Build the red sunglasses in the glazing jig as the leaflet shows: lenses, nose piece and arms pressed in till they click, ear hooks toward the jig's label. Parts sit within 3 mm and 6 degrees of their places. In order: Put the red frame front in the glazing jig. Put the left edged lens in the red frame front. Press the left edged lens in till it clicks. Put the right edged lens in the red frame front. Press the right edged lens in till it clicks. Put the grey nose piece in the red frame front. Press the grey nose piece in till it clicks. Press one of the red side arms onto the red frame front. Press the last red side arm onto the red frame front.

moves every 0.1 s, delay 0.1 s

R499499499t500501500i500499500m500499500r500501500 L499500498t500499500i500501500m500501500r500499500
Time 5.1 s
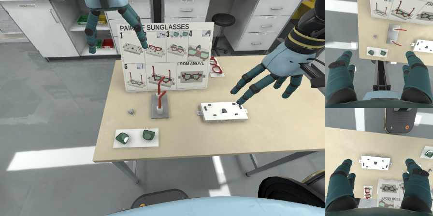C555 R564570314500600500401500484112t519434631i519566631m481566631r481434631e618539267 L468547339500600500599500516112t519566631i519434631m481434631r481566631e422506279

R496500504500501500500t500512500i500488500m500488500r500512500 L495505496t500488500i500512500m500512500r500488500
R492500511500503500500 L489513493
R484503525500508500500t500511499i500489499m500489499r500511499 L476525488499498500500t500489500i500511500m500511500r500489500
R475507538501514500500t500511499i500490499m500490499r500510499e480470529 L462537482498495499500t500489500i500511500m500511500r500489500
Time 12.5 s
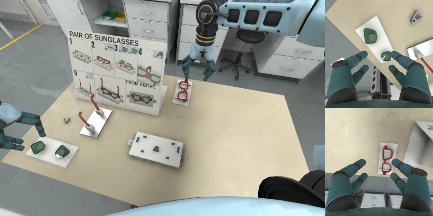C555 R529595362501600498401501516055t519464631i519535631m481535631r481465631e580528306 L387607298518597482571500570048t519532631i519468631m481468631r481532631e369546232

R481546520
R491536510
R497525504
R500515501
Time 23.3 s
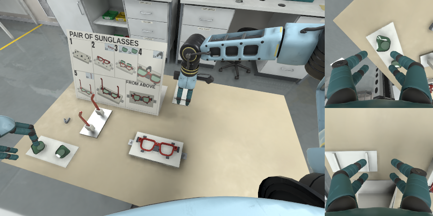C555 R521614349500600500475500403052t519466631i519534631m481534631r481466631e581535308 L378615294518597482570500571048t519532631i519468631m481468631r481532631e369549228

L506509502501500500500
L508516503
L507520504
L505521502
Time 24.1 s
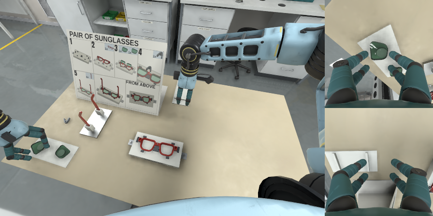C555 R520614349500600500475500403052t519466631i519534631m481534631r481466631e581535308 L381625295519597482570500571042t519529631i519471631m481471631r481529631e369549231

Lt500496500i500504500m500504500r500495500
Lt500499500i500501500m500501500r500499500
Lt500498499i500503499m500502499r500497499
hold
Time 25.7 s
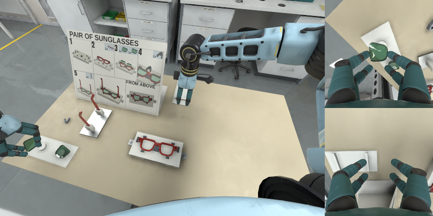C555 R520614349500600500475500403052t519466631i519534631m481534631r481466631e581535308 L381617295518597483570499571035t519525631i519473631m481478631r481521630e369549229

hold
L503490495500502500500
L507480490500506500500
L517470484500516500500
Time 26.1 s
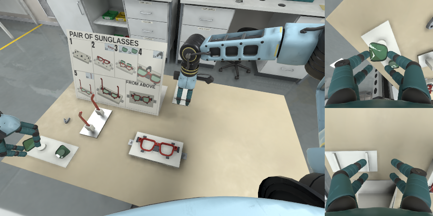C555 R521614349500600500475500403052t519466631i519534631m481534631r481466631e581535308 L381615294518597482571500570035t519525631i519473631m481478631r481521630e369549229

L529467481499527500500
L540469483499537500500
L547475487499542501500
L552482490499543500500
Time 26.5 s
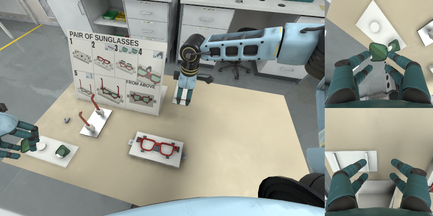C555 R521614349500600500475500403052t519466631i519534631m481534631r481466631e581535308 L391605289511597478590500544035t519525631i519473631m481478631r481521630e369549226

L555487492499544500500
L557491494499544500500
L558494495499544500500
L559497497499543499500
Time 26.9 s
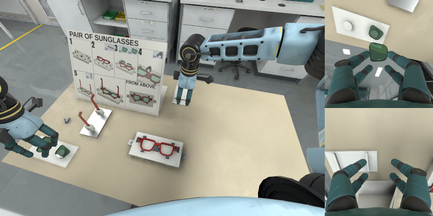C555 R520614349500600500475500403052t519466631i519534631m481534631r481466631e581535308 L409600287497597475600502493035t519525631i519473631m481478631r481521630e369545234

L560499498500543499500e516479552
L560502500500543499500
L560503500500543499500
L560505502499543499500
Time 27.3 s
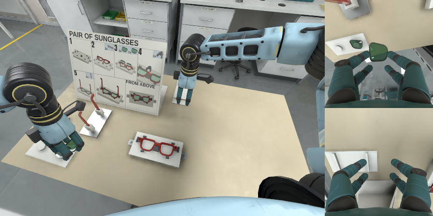C555 R520614349500600500475500403052t519466631i519534631m481534631r481466631e581535308 L428600287484597479584502445035t519525631i519474631m481478631r481521630e374538251

L561507503500543499500
L560509504500543499500
L560510505500543499500e551494552
L560512508500543499500e555497547
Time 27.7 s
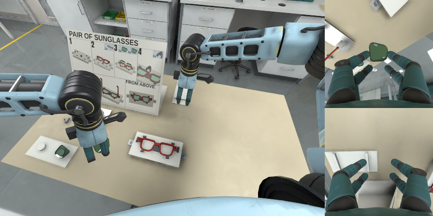C555 R520614349500600500475500403052t519466631i519534631m481534631r481466631e581534307 L448602288475596489546502411035t519525631i519473631m481478631r481521630e387534272

L559514510500543499500e556502541
L557516513500542498500e554506533
L553518515500539498500
L543520519500529498500
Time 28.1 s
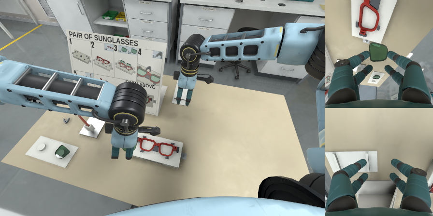C555 R520614349500600500475500403052t519466631i519534631m481534631r481466631e580535307 L467607292473596502498501400035t519525631i519474631m481478631r481521630e407533287

L531522520501518499500
L518520517501509499500
L508517510
L503512504
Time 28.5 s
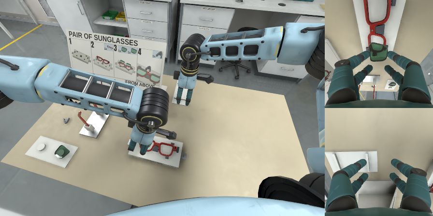C555 R520614349500600500475500403052t519466631i519534631m481534631r481466631e580534307 L478614299474596507477501403035t519525631i519474631m481478631r481521630e419537292

L501509500
L500506499
L499504499
hold
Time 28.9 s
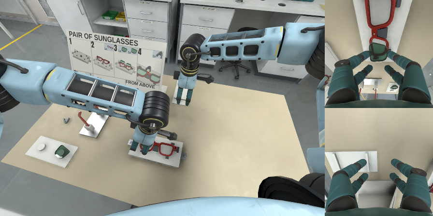C555 R520614349500600500475500403052t519466631i519534631m481534631r481466631e580535307 L478617300475596508476502403035t519525631i519474631m481478631r481521630e420539293

hold
L500500499
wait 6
L498500499
hold
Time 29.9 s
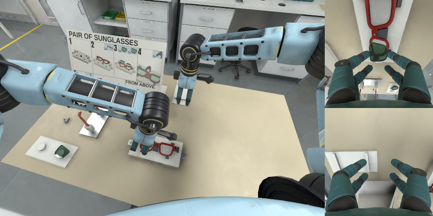C555 R520614349500600500475500403052t519466631i519534631m481534631r481466631e580535307 L478618300475596508476502403035t519525631i519474631m481478631r481521630e420539293

hold
hold
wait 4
L499501498
L499503498
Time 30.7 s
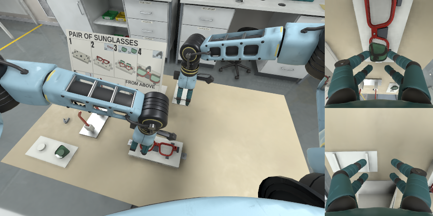C555 R520614349500600500475500403052t519466631i519534631m481534631r481466631e580535307 L478618300475596508476502403035t519525631i519474631m481478631r481521630e420539293

L499506498
L500508498500501499500
L500508499
L500506499
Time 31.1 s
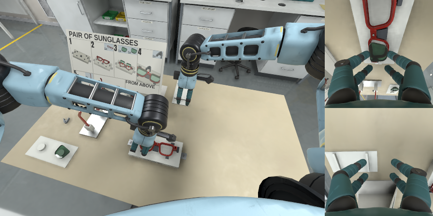C555 R520614349500600500475500403052t519466631i519534631m481534631r481466631e580535307 L478620300475597508475502403035t519525631i519474631m481478631r481521630e420540293

L499503499
Lt500498500i500503500
Lt500499500i500501500
L499500499t500501500i500499500m500499500r500501500
Lt500503500i500497500m500497500r500503500
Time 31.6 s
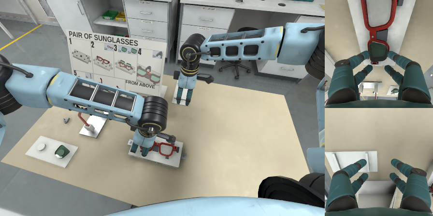C555 R520614349500600500475500403052t519466631i519534631m481534631r481466631e580535307 L478621300476597508475502403036t519525631i519473631m481478631r481521630e420541293

hold
Lm500496500r500504500
Li500501500m500496500r500504500
Li500501500r500504501
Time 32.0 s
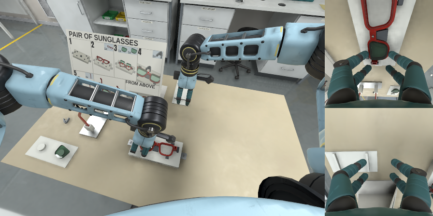C555 R520614349500600500475500403052t519466631i519534631m481534631r481466631e580535307 L478621300476597508475502403041t519528631i519471631m481474631r481525630e420541293

hold
hold
L500497499
L500495499t500494500i500506500m500506500r500494500
L500493499t500488500i500512500m500512500r500488500
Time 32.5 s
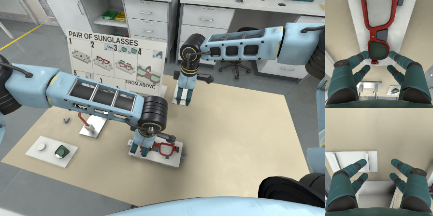C555 R520614349500600500475500403052t519466631i519534631m481534631r481466631e580535307 L478621300476597508475502403040t519528631i519472631m481472631r481528631e420541293

L500493498t500488500i500512500r500488500
L500494499t500489500i500512500m500512500r500488500
L500496499t500498499i500503499m500503499r500496499
L500497499t500494498i500510497m500510497r500490497
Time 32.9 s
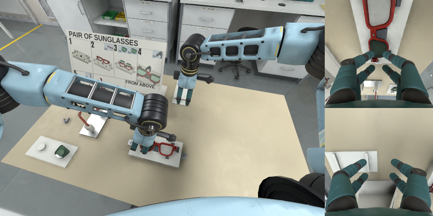C555 R520614349500600500475500403052t519466631i519534631m481534631r481466631e580535307 L478619300476597508475502403013t519514631i519485631m481485631r481515631e419540293

Lt500499500i500502500m500501500r500498500
L500500499t500494499i500508498m500508498r500492498
Lt500492497i500512495m500512495r500488495
L499502499t500500501i500501500m500501500r500499500
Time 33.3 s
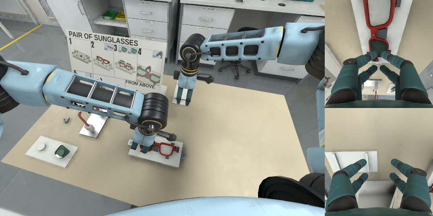C555 R520614349500600500475500403052t519466631i519534631m481534631r481466631e580535307 L478618300476597508475502403003t519510630i519491629m481491629r481508630e419540293

L499503499t500497499i500505498m500505498r500494498
L499505499t500503501i500497502m500497502r500502501
L500506499t500503501i500496502m500497502r500505502
L500507499i500495503r500505502
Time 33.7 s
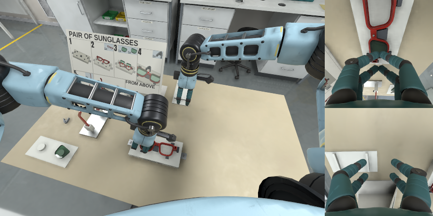C555 R520614349500600500475500403052t519466631i519534631m481534631r481466631e580535307 L478620300476597508475502403000t519509630i519493629m481492629r481507629e420540293

L500508499
L499509499t500501501
L499511499t500502501i500499501r500499500
L499512499t500498500i500505499m500506498r500493498
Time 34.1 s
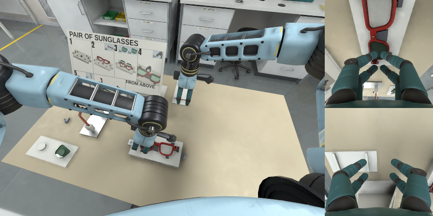C555 R520614349500600500475500403052t519466631i519534631m481534631r481466631e580535308 L478621300476597508475502403003t518510630i519491630m481490630r481511631e420541294

L499513499t500495498i500511496m500511495r500488495
Lt501491496i500515493m500515492r500485492
L499512499499500502500t501492497m500512494r500488494
Lt501493498i500512495m500513494r500488494
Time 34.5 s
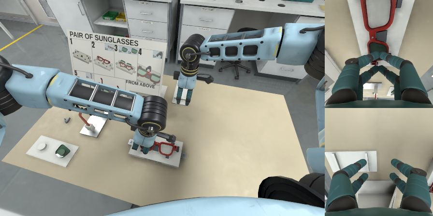C555 R520614349500600500475500403052t519466631i519534631m481534631r481466631e580535309 L478621300477597508475502403000t518507627i519496627m481494629r481505629e419542294

Lr500487493
Lt501493498i500512495m500513493
L499509501t501494499i500509496m500511494r500489494
L499502501t501497500i500506498m500508496r500492496
L498494499501498502500t501498500i500504499m500506497r500494497
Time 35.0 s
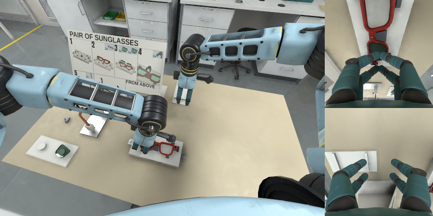C555 R520614349500600500475500403052t519466631i519534631m481534631r481466631e580535309 L478621300477597507475501403000t518507628i519496627m481494629r481505629e419542294

L495484491501490502500t501504502i500497501m500498500r500502500
L490475480501480501500t500515503i500483503m500485502r500515502
L482473474501469501500t500523502i500474503m500476502r500525502
L474477475500461501500i500477502m500477501r500523501
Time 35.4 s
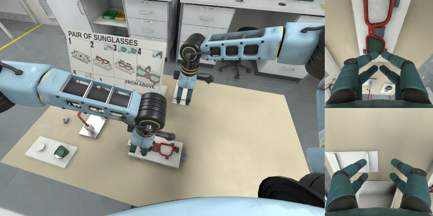C555 R520614348500600500475500403052t519466631i519534631m481534631r481466631e580534307 L476616296475597504489501401013t518517631i519487630m481487630r481513630e418540292

L468481480499457501500t500511500m500485500
L464484484499456500500m500493500e460492480
L462486486499456500500i500497500
L461487486499455501500r500501500
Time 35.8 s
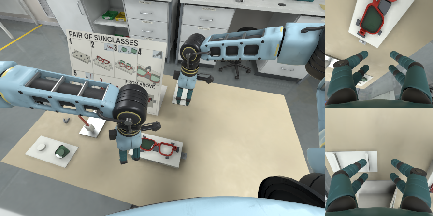C555 R520614349500600500475500403052t519466631i519534631m481534631r481466631e580535308 L467610290476597493531501405046t518531631i519469631m481469631r481531631e407537288

L460488487499455501500
L460488488499455501500
L459489490499456501500
L458490491499456501500
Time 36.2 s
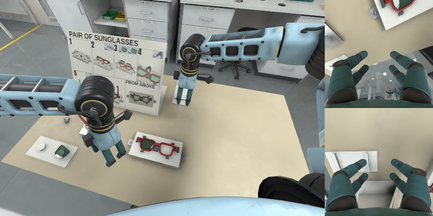C555 R520614349500600500475500403052t519466631i519534631m481534631r481466631e581535308 L452605285484597480579501439047t518532631i519468631m481468631r481532631e391536277

L457492492499456500500e463503448
L457493493500456500500e466506444
L457494494500456500500
L457495495500456501500
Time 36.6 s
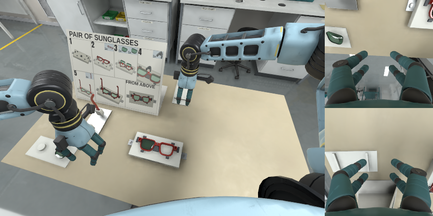C555 R520614349500600500475500403052t519466631i519534631m481534631r481466631e581535308 L438602283497597475599500487047t518532631i519468631m481468631r481532631e378537259

L456497496499456501500
L456498497499456501500
L456501499500456501500
L456503501500456501500
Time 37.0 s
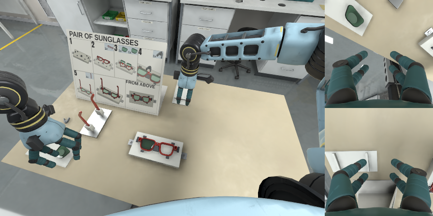C555 R520614349500600500475500403052t519466631i519534631m481534631r481466631e581535308 L425601282509597475595500532047t518532631i519468631m481468631r481532631e370543239

L457508505500457501500
L459513508500460501500
L466520513500471501500
L475524515500483501500
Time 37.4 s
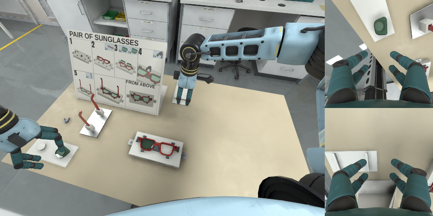C555 R520613349500600500475500403052t519466631i519534631m481534631r481466631e581535308 L409605285520596484563500577047t518532631i519468631m481468631r481532631e369549224

L485523513
L493518508
L498513503
L500509500
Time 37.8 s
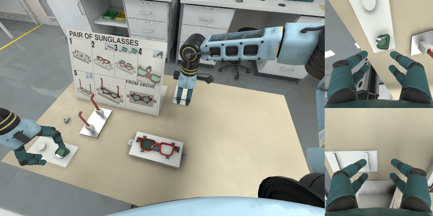C555 R520614349500600500475500403052t519466631i519534631m481534631r481466631e581535308 L404612289522596485556501583047t518532631i519468631m481468631r481532631e369550224

L501506499
L501503499
L501502500
hold
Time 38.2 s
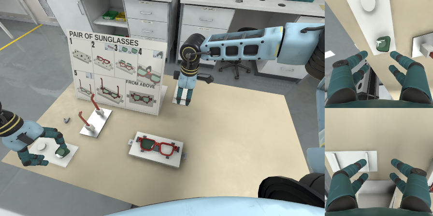C555 R520614349500600500475500403052t519466631i519534631m481534631r481466631e581535308 L404614289521597485555500583047t518532631i519468631m481468631r481532631e369550225

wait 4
L501499499
L502499499
hold
hold
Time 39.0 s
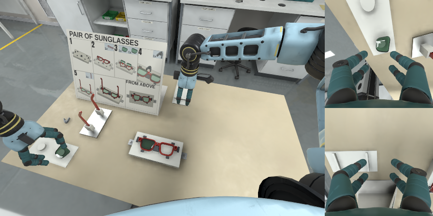C555 R520614349500600500475500403052t519466631i519534631m481534631r481466631e581535308 L404614289521597485555500583047t518532631i519468631m481468631r481532631e369550225

hold
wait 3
L503504501
L505510502
L506517503500501500500
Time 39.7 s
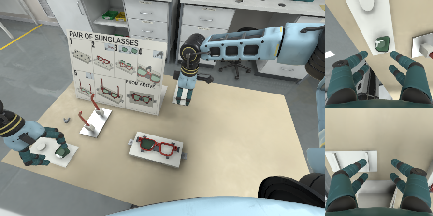C555 R520614349500600500475500403052t519466631i519534631m481534631r481466631e581535308 L404615290521597486555500583047t518532631i519468631m481468631r481532631e369550225

L506521503
L504521502
L503519500t500495500i500505500m500505500r500495500
L501513499
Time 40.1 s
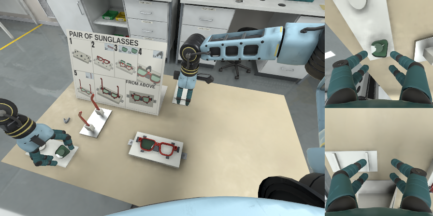C555 R520614349500600500475500403052t519466631i519534631m481534631r481466631e581535308 L406622291521597485556501583047t518532631i519468631m481468631r481532631e369550229

Lt500495500i500505500m500505500
L501502499t500495500i500505500m500505500r500495500
Lt500496500i500505500m500505500r500495500
Lt500499500i500502500m500502500r500499500
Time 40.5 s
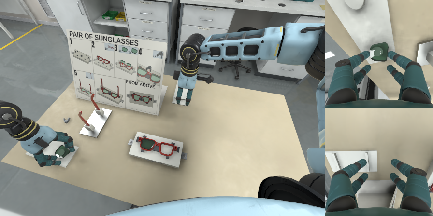C555 R520614349500600500475500403052t519466631i519534631m481534631r481466631e581535308 L406625291521597485556500583036t518526631i519473631m481474631r481526631e369550230

Lt500499500i500504499m500502500r500499500
Lt500497499i500506498m500503499r500497499
Lt500496499
L501497499i500505499
L501495499
L501490499
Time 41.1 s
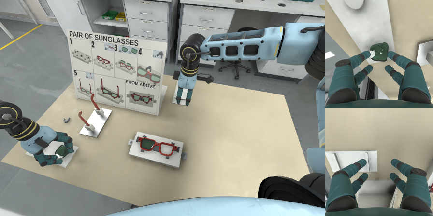C555 R520614349500600500475500403052t519466631i519534631m481534631r481466631e581535308 L406625291521597485556500583035t518525631i519474631m481478630r481522630e369550230

L501486499
L501482500
L500481500
L500484499
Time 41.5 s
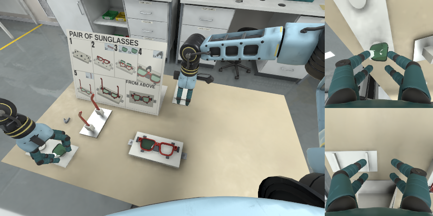C555 R520614349500600500475500403052t519466631i519534631m481534631r481466631e581535308 L406620291521597485556500583035t518525631i519474631m481478630r481522630e369550229

L500487499
hold
L501496499
hold
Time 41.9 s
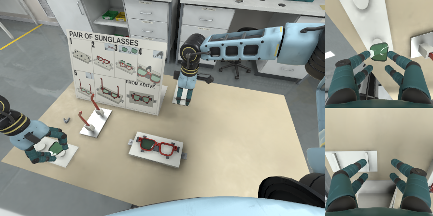C555 R520614349500600500475500403052t519466631i519534631m481534631r481466631e581535308 L406616291521597485556500583035t518525631i519474631m481478630r481522630e369550228

hold
L509493496
L520487492500498500500
L542481490500496500500
Re499502501 L561479490500494499500e501489519
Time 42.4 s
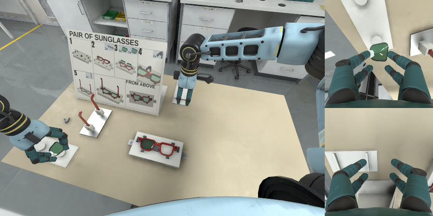C555 R521614349500600500475500403052t519466631i519534631m481534631r481466631e581535308 L408614290521597486556500583035t518525631i519474631m481478630r481522630e369550227

L576481493500492499500
L583484497499491499500
L587489500499491499500
L588493501499491499500e526474576
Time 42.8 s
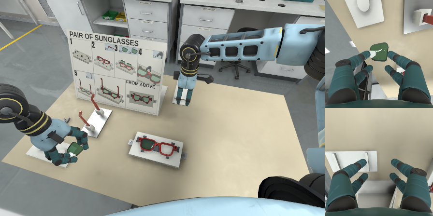C555 R520614349500600500475500403052t519466631i519534631m481534631r481466631e581535308 L431608288522597488549500587035t518525631i519474631m481478630r481522630e370545237

L589496503500491499500
L589498504500491498500
L589500505500491498500
L589502506500490498500
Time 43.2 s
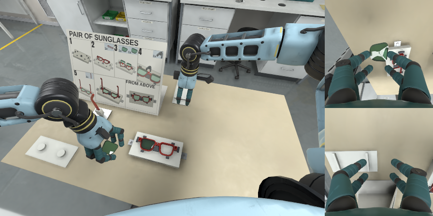C555 R520613349500600500475500403052t519466631i519534631m481534631r481466631e581535308 L461606289522597489539501592035t518525631i519474631m481478630r481522630e381536264

L587506507500490498500e571494559
L582509508500491498500e572499548
L568514507501493498500
L552517507501495498500
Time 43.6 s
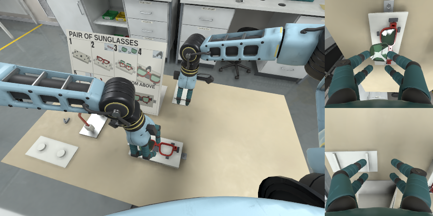C555 R520614349500600500475500403052t519466631i519534631m481534631r481466631e581535307 L490608291523597490529502596035t518525631i519474631m481478630r481522630e405534286

L531518505
L515517503
L504513501
L500510500
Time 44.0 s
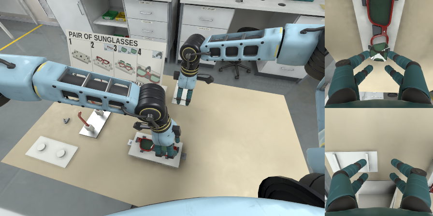C555 R520614348500600500475500403052t519466631i519534631m481534631r481466631e580535307 L504614293525597492525502597035t518525631i519474631m481478630r481522630e418537292

L499506499
L499504499
hold
hold
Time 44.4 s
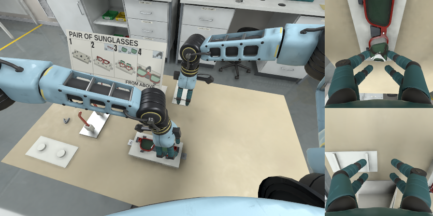C555 R520614349500600500475500403052t519466631i519534631m481534631r481466631e581535307 L504617294525596492525501597035t518525631i519474631m481478630r481522630e418538292

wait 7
L499500498
hold
hold
hold
L499499499
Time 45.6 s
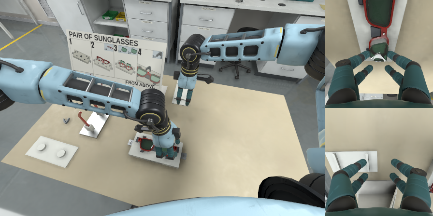C555 R520614349500600500475500403052t519466631i519534631m481534631r481466631e581535307 L504617294525596492525501597035t518525631i519474631m481478630r481522630e418538292

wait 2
L499502499
L499505499
L499508499
L499509498
L499508499
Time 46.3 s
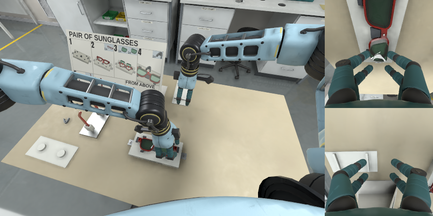C555 R520614349500600500475500403052t519466631i519534631m481534631r481466631e581535308 L504619294525596492525501597035t518525631i519474631m481478630r481522630e418539293

L499506499
hold
Lt500498499i500504499
Lt500499500i500501500
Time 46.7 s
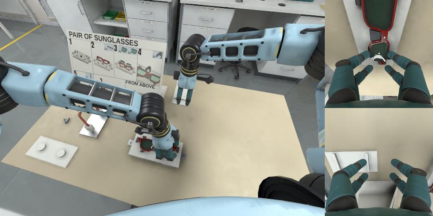C555 R520614349500600500475500403052t519466631i519534631m481534631r481466631e581535307 L504621294525596492525501597035t518525631i519474631m481478630r481522630e419540293

L500500499t500501500i500499500m500499500r500501500
Lt500503500i500497500m500497500r500503500
hold
Li500498500
